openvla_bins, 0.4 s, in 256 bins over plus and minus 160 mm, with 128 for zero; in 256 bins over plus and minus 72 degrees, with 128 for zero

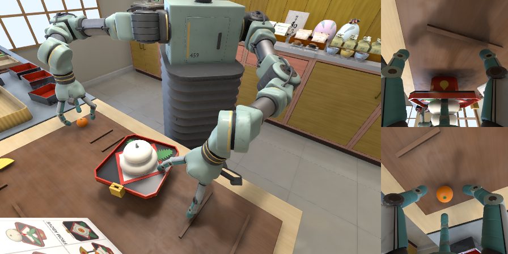R -436 -43 742, -5 78 63, -100 -4 -3, 79, tips 0 -47 147, 42 24 147, -42 24 147. L -11 156 527, -40 62 67, 14 77 -63, 142, tips 0 82 147, 71 -41 147, -71 -41 146. Base. Camera 515, 5 -77 -63

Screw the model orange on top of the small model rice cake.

127 139 137 128 128 128 115 128 133 128 124 126 128 132 126 128 128 128 128 128 128 128 255 128 128 128 128 128 128 128 128 128 128 128 128
